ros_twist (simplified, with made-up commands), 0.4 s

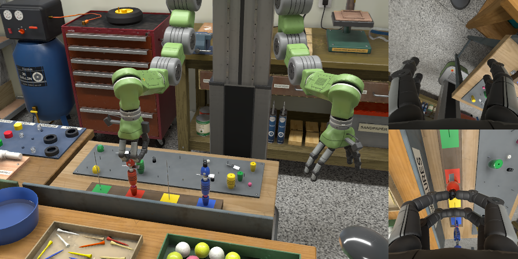R 616 -225 168, 0 0 -100, -100 4 0, 7, tips 18 -12 131, 18 11 131, -18 5 129, -18 -6 129. L 538 366 162, 0 0 -100, 53 -85 -1, 126, tips 18 74 147, 18 -74 147, -18 -74 147, -18 74 147. Base. Camera 1589 222 871, -84 -22 -50, -24 97 -2

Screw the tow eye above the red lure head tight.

right_twist: {linear: {x: 0.034, y: -0.019, z: -0.001}, angular: {x: 0.00, y: 0.00, z: -2.11}}
right_gripper: {position: 0.000}
right_thumb: {thumb_x: 0.000, thumb_y: 0.000, thumb_z: 0.000}
right_index: {index_x: 0.000, index_y: 0.000, index_z: 0.000}
right_middle: {middle_x: 0.000, middle_y: 0.000, middle_z: 0.000}
right_ring: {ring_x: 0.000, ring_y: 0.000, ring_z: 0.000}
left_twist: {linear: {x: 0.000, y: 0.000, z: 0.000}, angular: {x: 0.00, y: 0.00, z: 0.00}}
left_gripper: {position: 0.126}
left_thumb: {thumb_x: 0.000, thumb_y: 0.000, thumb_z: 0.000}
left_index: {index_x: 0.000, index_y: 0.000, index_z: 0.000}
left_middle: {middle_x: 0.000, middle_y: 0.000, middle_z: 0.000}
left_ring: {ring_x: 0.000, ring_y: 0.000, ring_z: 0.000}
cmd_vel: {linear: {x: 0.000, y: 0.000}, angular: {z: 0.000}}
